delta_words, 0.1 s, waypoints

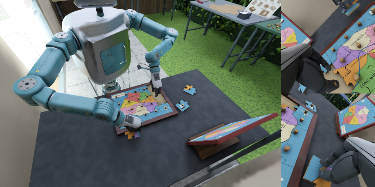R -41 599 288, -1 100 -1, 100 1 -3, 1, tips 15 33 125, 16 56 126, 7 43 69. L 84 605 542, 0 100 -1, -31 1 95, 16, tips 15 -25 125, 15 -68 125, 6 -43 72. Base. Camera 677, -1 75 66, 100 1 0

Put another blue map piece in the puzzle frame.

R right 43 away 61 tipaway 1 cw 20 close 1t500505499i501494497m500500500 L right 71 up 4 away 9 cw 12 open 1t500500500i500500501m500499502 B500500500
